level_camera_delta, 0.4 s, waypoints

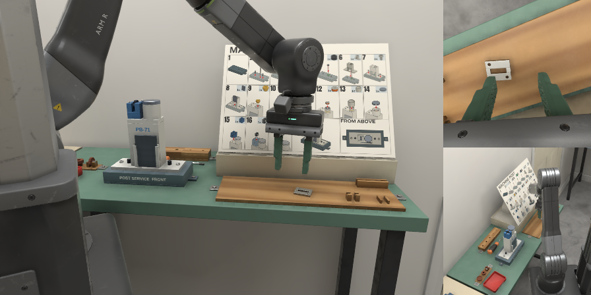R 150 233 648, 0 100 0, -91 0 41, 48. Camera 303, 0 28 96, 100 1 0

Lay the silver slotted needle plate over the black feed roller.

R527526491500502499500
